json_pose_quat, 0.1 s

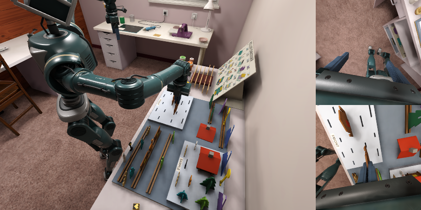R 501 -344 1027, 0 1 -100, 69 -72 0, 3. L 338 244 1201, 0 0 -100, 0 -100 0, 110. Base. Camera 161 -849 1601, 29 64 -71, 91 -40 0
{"right": {"position": [0.501, -0.344, 1.027], "rotation": [0.003, -0.927, -0.374, -0.002], "gripper": 0.003}, "left": {"position": [0.338, 0.244, 1.201], "rotation": [0.001, -1.000, 0.000, -0.001], "gripper": 0.110}, "base": [0.000, 0.000, 0.000]}

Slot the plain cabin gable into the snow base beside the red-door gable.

{"right": {"position": [0.542, -0.308, 1.021], "rotation": [0.002, -0.927, -0.374, -0.005], "gripper": 0.000}, "left": {"rotation": [0.000, -1.000, 0.000, 0.000]}}
